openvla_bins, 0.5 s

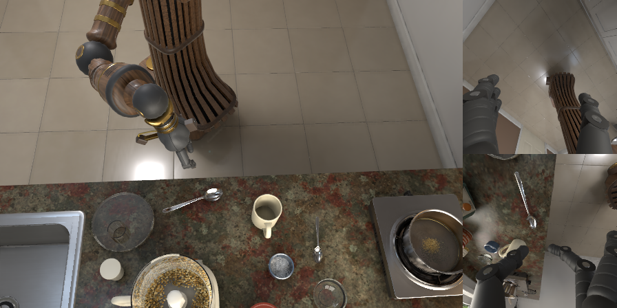R -109 3 1006, 28 51 81, -17 -81 56, 31, tips 0 -28 144, 23 102 130, 0 21 145, -23 102 130. L 412 -724 1287, -4 45 89, -66 66 -36, 126, tips 0 76 145, 23 -74 147, 0 -74 147, -23 -74 147. Camera 1090, 4 -45 -89

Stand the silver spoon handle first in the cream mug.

155 171 171 150 164 151 84 128 128 128 128 128 128 128 128 128 128 128 128 128 128 128 128 128 128 255 128 128 128 128 128 128 128 128 128 128 128 128
